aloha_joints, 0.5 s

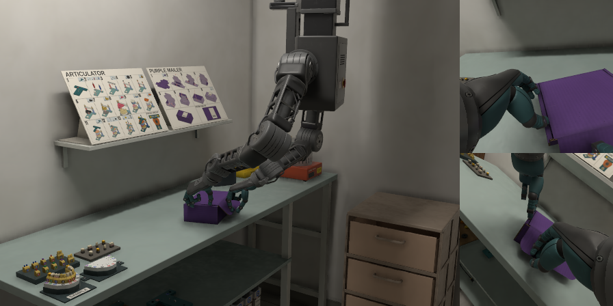R joints 3 2 -76 86 136 73 -98, 292 127 50, 18 2 -98, 98 5 18, 7, tips 15 35 124, 23 57 125, 6 57 125, -10 41 66. L joints 0 54 -45 110 8 -36 82, 410 204 85, 2 -41 -91, -98 -17 5, 53, tips 18 -10 124, 24 -79 125, 6 -77 125, -10 -42 59. Torso joints 588. Base. Camera -300 1972 671, 31 -93 -20, -95 -32 0
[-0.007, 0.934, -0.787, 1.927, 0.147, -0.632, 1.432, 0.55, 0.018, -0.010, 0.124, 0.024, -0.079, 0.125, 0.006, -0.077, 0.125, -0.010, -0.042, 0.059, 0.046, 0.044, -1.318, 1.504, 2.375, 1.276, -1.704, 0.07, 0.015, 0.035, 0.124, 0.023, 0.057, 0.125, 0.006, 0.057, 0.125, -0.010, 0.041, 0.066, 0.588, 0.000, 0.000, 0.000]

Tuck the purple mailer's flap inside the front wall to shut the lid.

[-0.032, 0.900, -0.785, 1.904, 0.086, -0.629, 1.448, 0.40, 0.015, -0.019, 0.124, 0.023, -0.077, 0.126, 0.006, -0.078, 0.125, -0.010, -0.041, 0.061, -0.014, 0.051, -1.419, 1.495, 2.222, 1.333, -1.588, 0.10, 0.015, 0.035, 0.124, 0.024, 0.060, 0.126, 0.006, 0.059, 0.126, -0.010, 0.041, 0.067, 0.586, 0.000, 0.000, 0.000]
